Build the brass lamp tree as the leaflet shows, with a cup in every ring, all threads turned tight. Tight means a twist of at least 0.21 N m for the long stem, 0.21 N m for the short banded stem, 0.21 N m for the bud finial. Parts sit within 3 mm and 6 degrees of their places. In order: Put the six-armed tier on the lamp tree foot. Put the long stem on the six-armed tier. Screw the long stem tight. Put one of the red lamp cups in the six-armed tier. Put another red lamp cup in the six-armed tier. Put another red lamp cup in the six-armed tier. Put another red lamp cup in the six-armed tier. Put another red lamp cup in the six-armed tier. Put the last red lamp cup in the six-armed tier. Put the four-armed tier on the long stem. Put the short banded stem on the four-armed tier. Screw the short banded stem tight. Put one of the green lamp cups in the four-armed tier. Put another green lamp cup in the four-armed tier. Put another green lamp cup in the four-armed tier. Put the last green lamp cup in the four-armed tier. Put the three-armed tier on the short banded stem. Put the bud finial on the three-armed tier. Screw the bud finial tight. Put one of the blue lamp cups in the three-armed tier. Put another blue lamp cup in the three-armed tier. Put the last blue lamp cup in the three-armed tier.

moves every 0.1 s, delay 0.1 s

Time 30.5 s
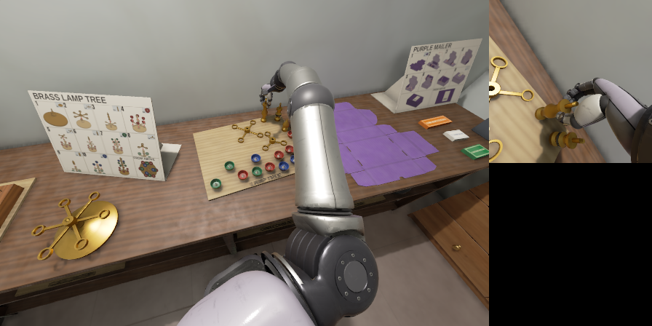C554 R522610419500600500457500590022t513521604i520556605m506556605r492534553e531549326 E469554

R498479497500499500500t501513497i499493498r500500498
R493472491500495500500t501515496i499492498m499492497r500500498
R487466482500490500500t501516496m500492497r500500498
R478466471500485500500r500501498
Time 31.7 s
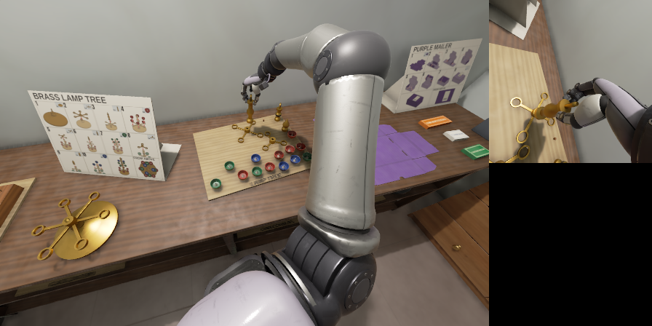C554 R502590393500600500419500558021t513522604i520555605m505555605r492536547e534524312 E469554

R467485457500476500500
R467485457500476500500
R468486457500476500500
R468486457499476500500
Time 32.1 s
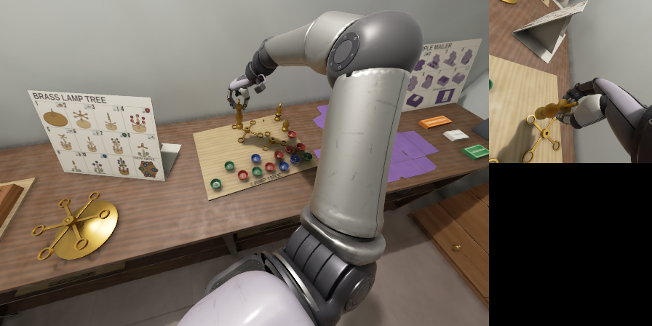C554 R491586379501600501406500533021t513522604i520555605m505555605r492536547e536519306 E469554

R468486457499476500500e496491490
R467486457500476501500e494492490
R467486457500476501500e493492491
R467486457500476500500
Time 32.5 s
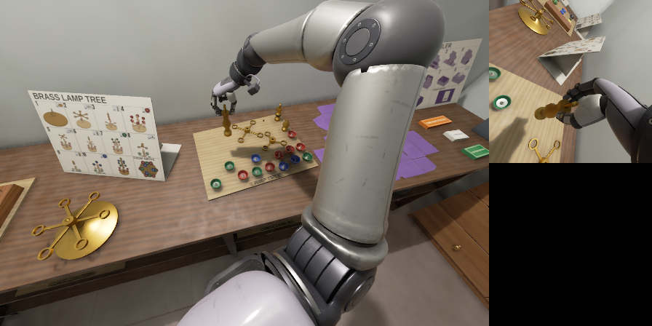C554 R480582365501600500400501505021t513522604i520555605m505555605r492536547e535516303 E469554

R468485457500476500500
R468486457499476500500
R468486457499476500500
R467487457499476500500
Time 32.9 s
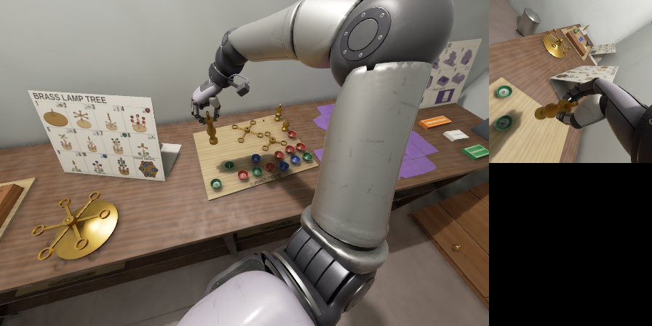C554 R469578351500600500403500477021t513522604i520555605m505555605r492536547e532514300 E469554

R468487458500477500500
R472488463500480500500
R477489469500483500500
R485493480
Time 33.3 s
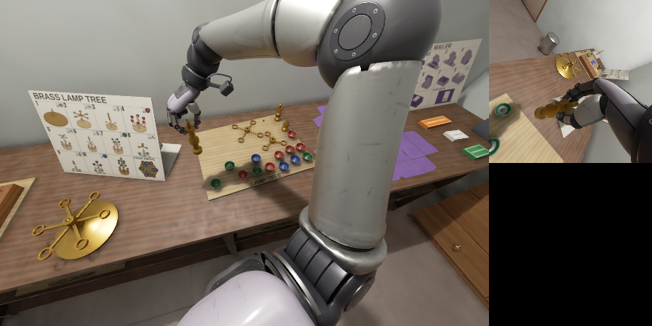C554 R459574337501600500412501452021t513522604i520555605m505555605r492536547e527513299 E469554

hold
hold
hold
hold
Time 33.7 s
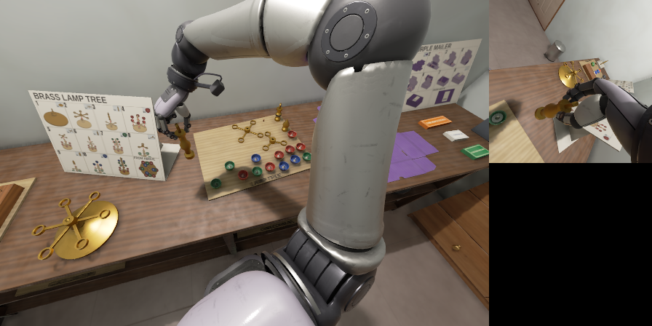C554 R455573332501600500417501444021t513522604i520555605m505555605r492536547e525513299 E469554

B501503500
Ri498493498m500491496 B503512500
R498498498500499500500 B507524500
R496498497 B511536500
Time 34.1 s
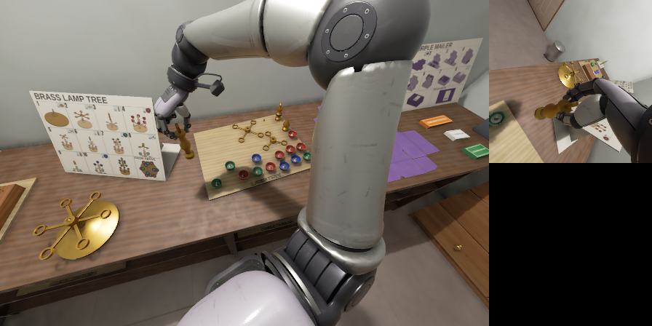C554 R455573332500600500417500444021t513522604i520555605m505555605r492536547e524513298 E469554

B514546500
B516554500
B518559500
B518561500
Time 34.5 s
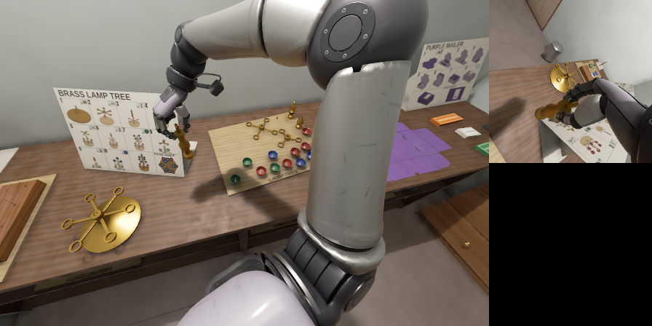C554 R455573332500600500418500443021t513521604i519555605m505555605r492536547e525513298 E469554

B518560501
B517556501
B515549500
B512541500
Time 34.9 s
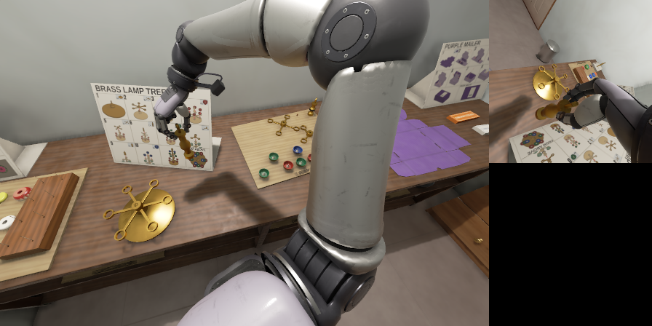C554 R455573332500600500418500443021t513521604i519555605m505555605r492536547e526513299 E469554

B509531500
B505518500
hold
hold
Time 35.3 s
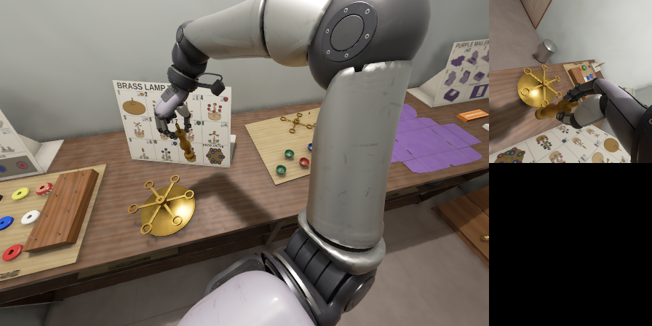C554 R456573332501600500418501443021t513521604i519555605m505555605r492536547e527513299 E469554

hold
Rt500516495i500493498
R497498498
hold
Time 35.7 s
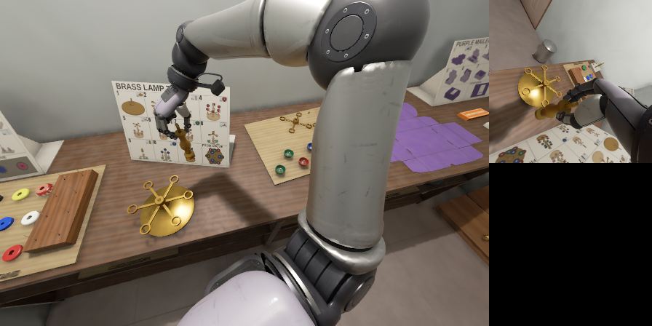C554 R455573332500600500418500443021t512521604i520555605m505555605r492536547e525513299 E469554

hold
hold
hold
R492501489500495500500
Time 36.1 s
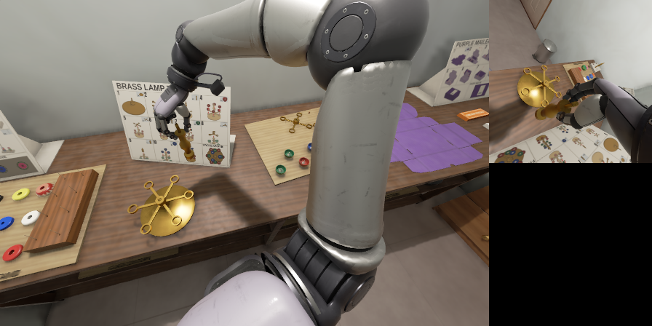C554 R455572332500600500418500443021t512522604i521555605m506555605r492536547e525513299 E469554

R484504480500489500500
R476508469500483500500
R471510463500480500500
R468512460500478500500
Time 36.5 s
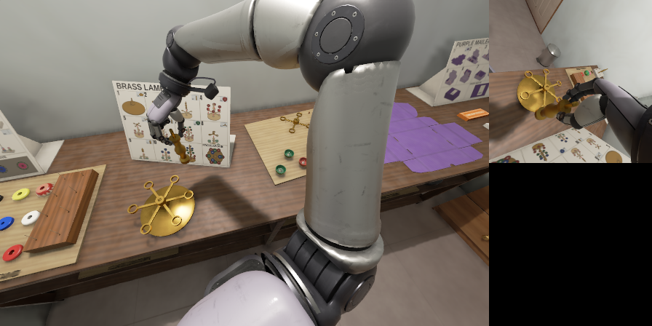C554 R451574327500600500424500435021t512522604i521555605m506555605r492536547e522513299 E469554

R467513459500477500500
R467515459500476500500
R468516460500477501500
R473519466500481501500
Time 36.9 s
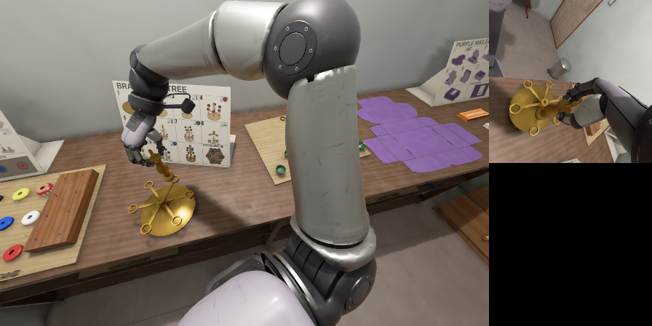C554 R440579314501600500444500417021t512522604i521555605m506555605r492536547e513516300 E469554

R480520474500486501500e475510498
R489515484500492500500
hold
hold
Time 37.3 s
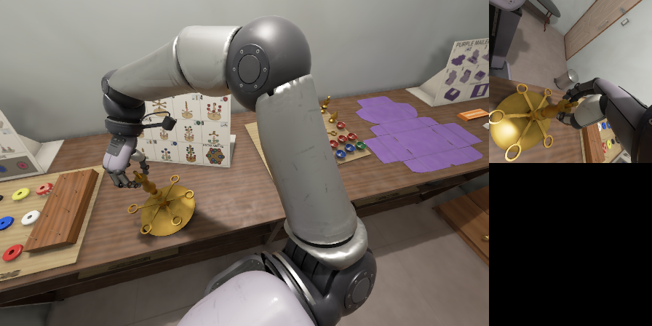C554 R433586304500600500460500408021t512522604i521555605m506555605r492536547e504519300 E469554

hold
hold
R500499499t502516496i498494499
R500502499
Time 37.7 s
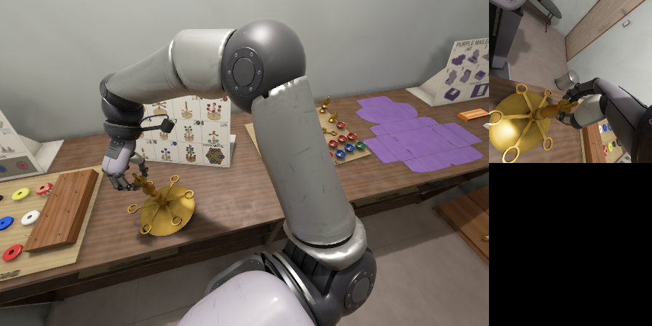C554 R432586304500600500461500408021t512522604i521555605m506555605r492536547e503520299 E469554

R501504499
R501505499
R501504499
R500504499
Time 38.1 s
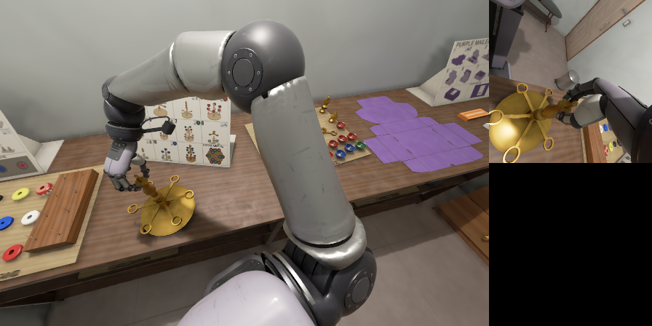C554 R432588304500600500461500408021t513522604i520556606m506555605r492536547e503520300 E469554

R500504499
R500503499
hold
hold
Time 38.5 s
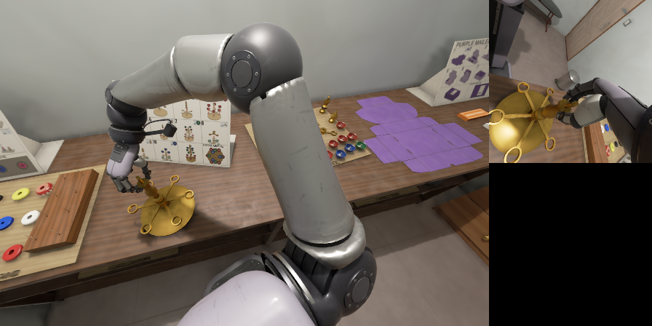C554 R432590304500600500461500408021t513522604i520556606m506555605r492536547e503521300 E469554

R501500499t501513496m499492496
R501500499500510500500t500506499i500497500m500496499
R501500499500523500500t500499500i500501500m501500500
R501500499500539500500t501500500
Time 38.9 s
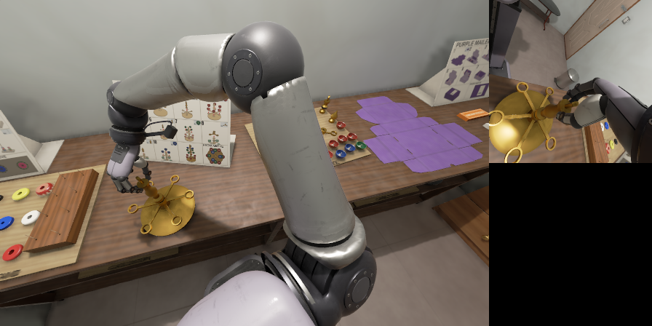C554 R432590304500600500456500410022t512521604i520556606m505556605r492536547e503520300 E469554

R500500499500551500500t501501500m500499500
R500499499500559500500i500499500e520470464
R500499499500562500500
R501499500501557500500
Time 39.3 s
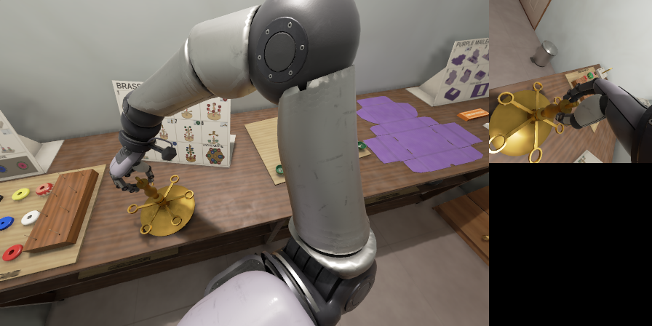C554 R432590304500600499413500450025t512520605i520557606m506557606r492536547e510513293 E469554

R501500500501547500500t501500500i500502500m500501499
R501500501501522501500t501494500i500509500m499508499r500499503
R500500501500493501500t501493500i500509500m499508499r500499504
R500500500500466500500t500495500i500506500r500499505e502512532
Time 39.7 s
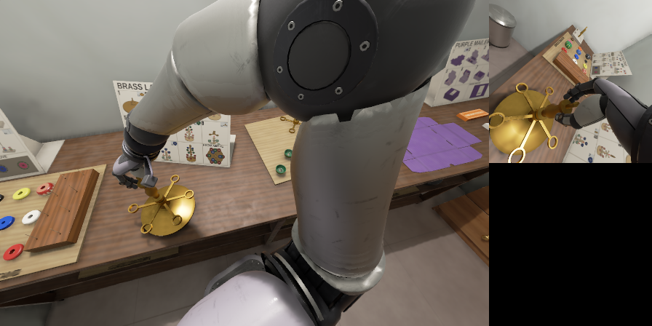C554 R433590304500600500400500494032t513517605i520561606m505561605r492535549e511506280 E469554

R499500501500449500500i500501499m500502500r500499505
R499500500500440500500
R500499500500437500500t500505500i500496500m500498501r500500503e481530541
R501499500500436500500t500507499i500495500m500491500
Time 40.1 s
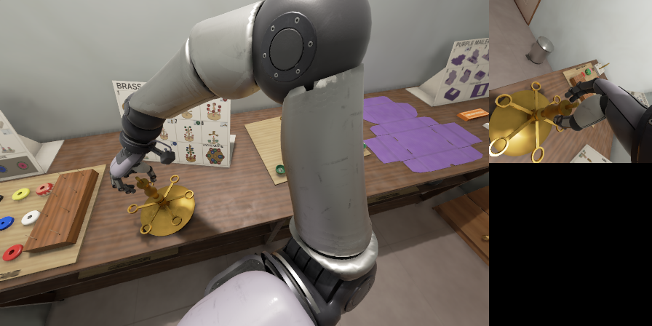C554 R432590304500600500420500440038t513514605i520564605m505565605r492534554e510512292 E469554

R500500500500436500500t500506500m500495500r500500501
R500500500500443500500t500505500i500495500m500495500
R500500500500453500500i500496500m500497500
R500500499500478499500t500502499i500499499m500498499
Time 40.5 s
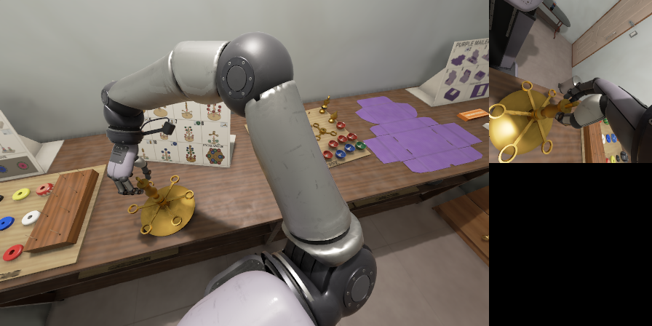C554 R432590304499600500479500402025t513520605i520558605m505559605r492534556e501523302 E469554

R500499498500506499500t500508498i499497499m500496499r500500498
R501499498500533500500t501514496i499494499m500494498e519481493
R501499499500551500500t501515496i499494499r500500497
R501499499500560500500t502516495i499492498m500492497
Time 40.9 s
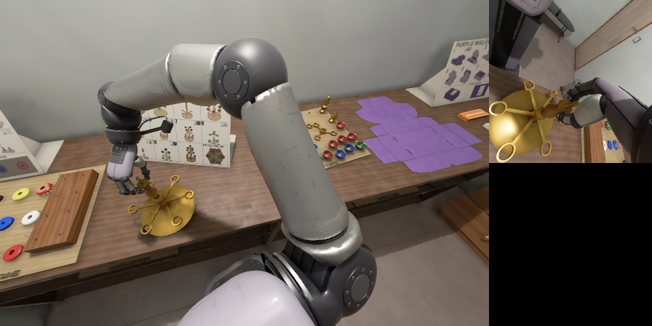C554 R432591304500600500471500404022t513522604i520557605m505556605r492534554e500524302 E469554

R500499498500564500500r500500498
R500499498500565500500m500492498r500500498e524467462
R500499498500565501500t502516496r500500498
R500499499500559501500r500500498
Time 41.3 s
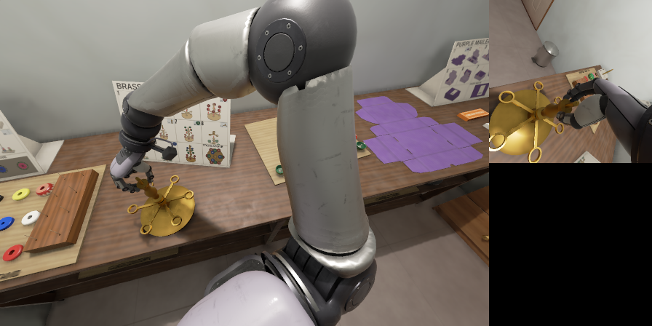C554 R432591304500600500414500449021t512522604i520556605m505556605r492534551e509513294 E469554

R501499499500549500500t503514496i499494499m500494498
R500499499500523500500t501506499i500498500m500497499
R500499499500494500500t500499500i500501500m500500499r500500501e500501503
R500499499500467500500t500498500i500502500m500501500
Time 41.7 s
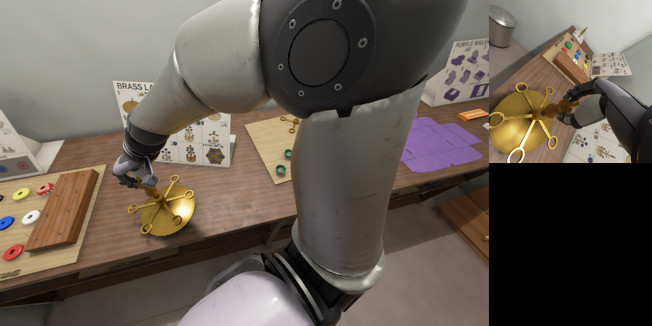C554 R432591304500600500400500494022t511521604i520556605m505557605r492534550e511506281 E469554

R500499500500449500500t501497500i500503500m500503500
R500500500500440500500t500496500i500504500m500504500
R500500501500437500500t501500500i500498500m500499500r500500505
R500500501500436500500t501506499m500497499r500500504e474533532
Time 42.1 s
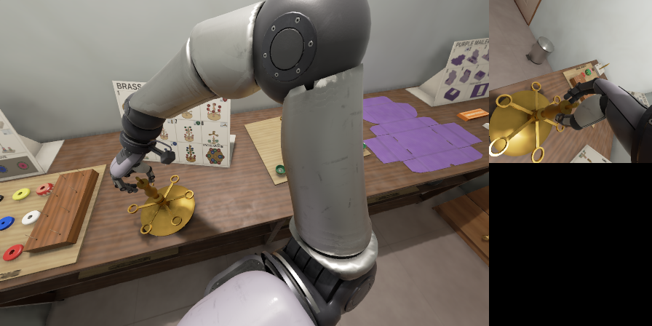C554 R432590304500600500420500440030t512518604i520560605m505560605r492534551e510512293 E469554

R500500500500437500500t501514498i499494499m500493499r500500501
R500500499500443500500t500501500i500499500m500500501r500500501
R500500499500453500500t500504499i500497499m500498499
R500500498500478500500t500511497i500494498m500495498r500500499
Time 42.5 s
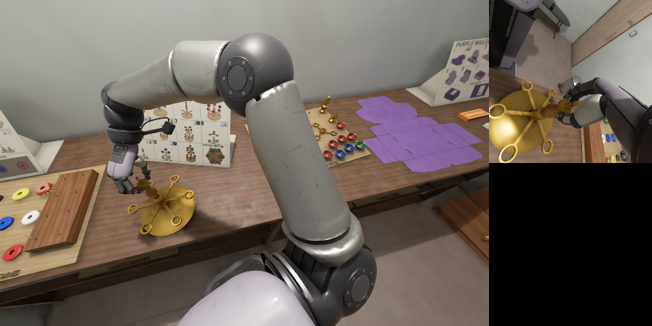C554 R432590304499600500479500402024t513521604i520557605m505557605r492534554e501523302 E469554

R500500499500506499500t500516496i499492498m500493497r500500497
R501499499500533499500
R501499499500551500500i499492498m500493498r500500498e529472488
R500499498500560500500t502515496r500500498
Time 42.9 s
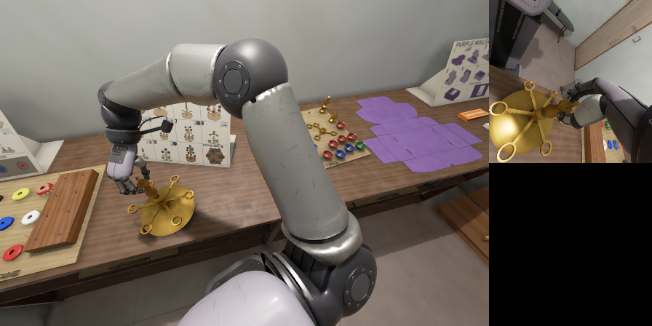C554 R432591304500600500471500404021t512522604i520556605m505556605r492534552e500524303 E469554

R500499498500564500500r500500498
R500499499500564500500r500500498
R500499499500564501500e515470454
R500500499500558501500t503513497i499494499m499494498r500501498
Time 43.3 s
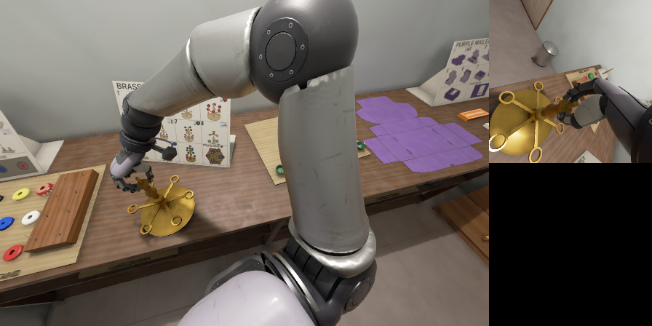C554 R432591304501600500414500449021t511522604i520555605m506556605r492534550e510513294 E469554

R500500500500548500500t503511497i499495499m499495498
R500500500500523500500t501505499i499498499m500498499r500500499
R500500500500494500500t500499500i500500499m501500500r500499501
R500500500500467500500t500498500i500502500m501502500
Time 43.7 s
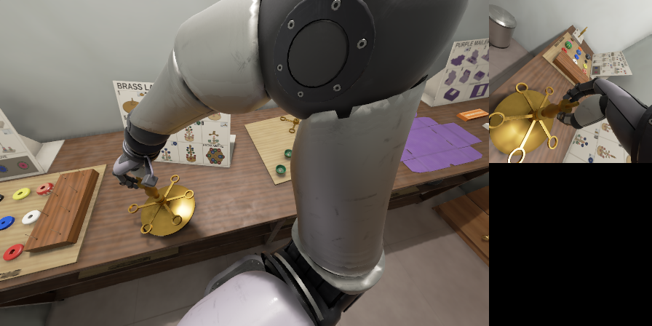C554 R433591304500600500400500494022t511522604i520556605m505557605r492534548e511506281 E469554

R500500500500449500500t500497500i500503500m500503500e499521545
R500499500500440500500t500496500i500504500m500504500
R499499500500436500500t501503500i500499500m500498500r500500506
R500500500500436500500t502506499i499498500e473533533
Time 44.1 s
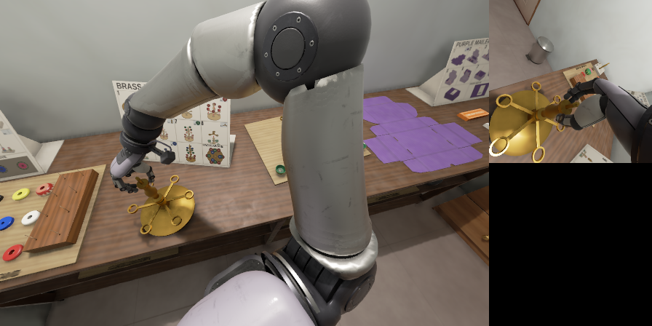C554 R432590304500600500420500440029t511518604i520560605m506561605r492534549e511512293 E469554

R500500500500437500500t501502500i500500501m500499500
R500500500500443500500t501502500i500501500m500499500
R500500499500452500500t500508499i500497500m499496499r500500499
R500500499500478500500t501515496i499493498m499493497r500500497
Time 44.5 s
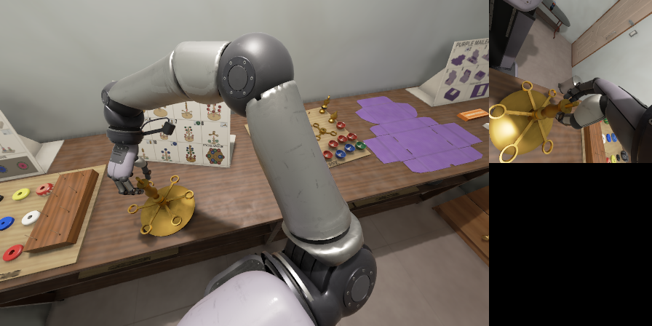C554 R432591304500600500479500402025t513521604i520559605m506558605r492534555e501523302 E469554

R500500498500506500500t501516495i499493498m500493497
R500499498500533500500t500516495i499492498m500492497r500500498
R500499498500551500500r500500498e529472487
R500499498500560500500r500500498
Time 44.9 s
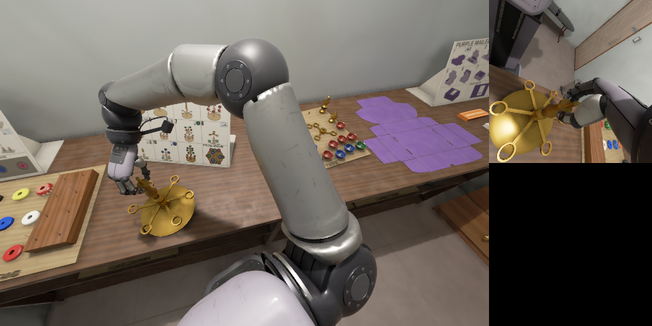C554 R432591304500600500471500404021t513523604i520557605m505557604r492534552e500524303 E469554

R500499498500564500500m500493498r500500498
R499499499500564500500
R499499499500564500500t503517495i499494499r500501498e514470454
R500499499500558501500
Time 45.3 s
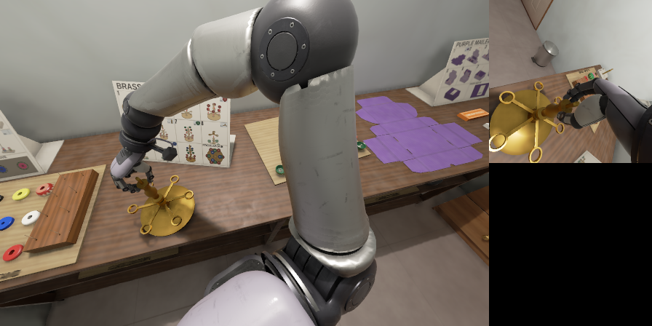C554 R432591304501600500414500449021t511522604i520556605m505557605r492534550e510513295 E469554

R500499500500549501500
R500499500500533501500t503516496r500501499
Rt503514496i499495498r500501499
Rt503513497m500493498
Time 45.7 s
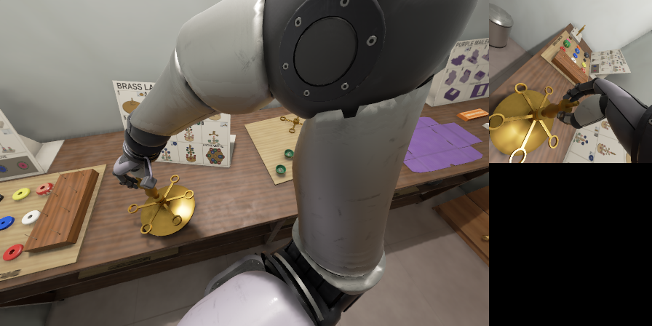C554 R433591304500600500400500500021t512523604i520556605m505557605r492535548e511506280 E469554

Rt503511497i499496498m500494498r500501499
hold
Rt502512497i499495499
R499499499500495499500t501508499i499497500m500496499
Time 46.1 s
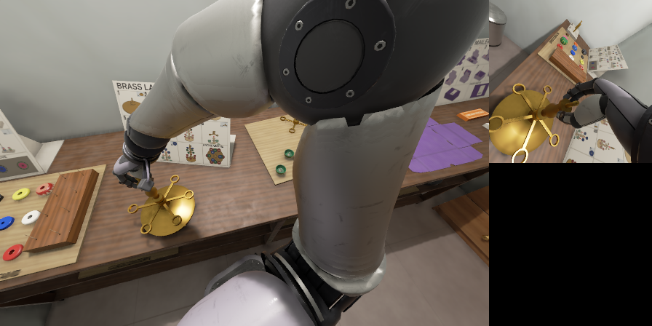C554 R433591304499600500400499502022t513523604i520557605m506557605r492536547e511506279 E469554

R499500499500484499500t500501500i500499500m500499500
R499500499500469500500t500499500i500501500m500501500e503510531
R500500499500454500500t500498500i500503500m500503500
R500500500500443500500t500497500i500504500m500504500
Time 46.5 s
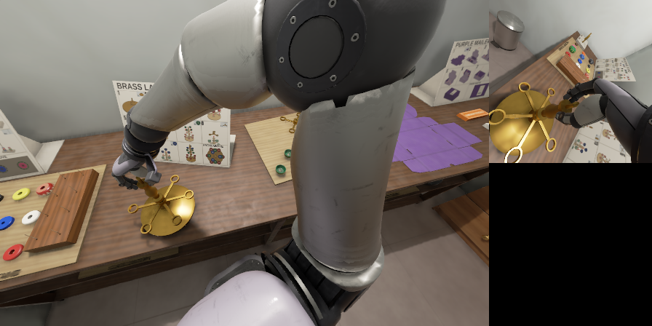C554 R432591304500600500402500480025t513521605i520557605m506558605r492536547e511507283 E469554

R500500501500438500500t500494500i500506500m500506500r500499502
R500500501500436500500t500502500i500501500m500499500r500498509
R500500501500436500500t500509499i499496500m500495499r500498508e470534528
R500500500500439500500t501516497i499492499m499491498r500499503
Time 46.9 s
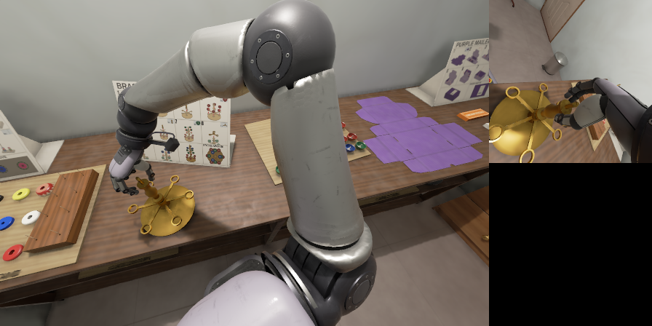C554 R432591304500600500440500420030t513518605i520562605m506561605r492534552e508516298 E469554

R500500499500447500500t500501500i500496500m500496500r500500502
R500499498499464500500t499503499i501500500m500499500r500500501
R500499498500492500500t499510498i500497500m500496499r500500499
R500500498500520500500t500517495i499494499m500494498
